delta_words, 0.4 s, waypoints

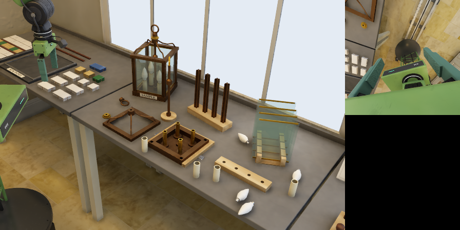R -470 660 1316, 0 100 0, -7 0 -100, 104. Base. Camera 1029, 1 54 84, 100 -2 0

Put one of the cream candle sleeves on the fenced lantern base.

R right 18 down 12 near 1 tipaway 0 close 40
